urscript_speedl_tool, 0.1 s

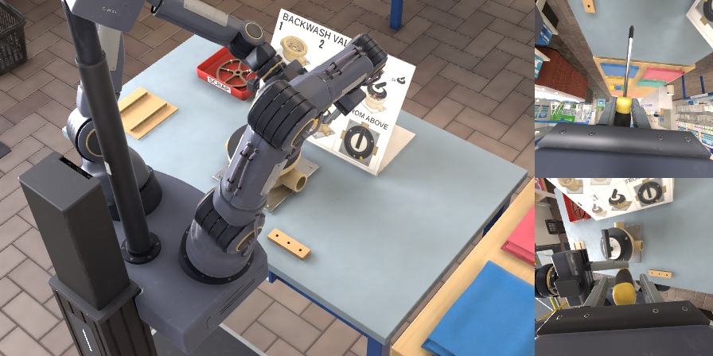R 53 1188 1319, -38 87 32, 66 50 -56, 56. L 37 1225 1334, 63 55 -54, 64 0 76, 26. Base. Camera 1540, -4 73 68, 100 5 0

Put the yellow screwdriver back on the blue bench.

speedl(in_tool([0.003, 0.005, -0.195, 0.00, 0.00, 0.00]), a=5) # right
rq_move(125) # right
speedl(in_tool([0.000, 0.000, 0.000, 0.00, 0.00, 0.00]), a=5) # left
rq_move(255) # left
set_base([0.000, 0.000, 0.00])
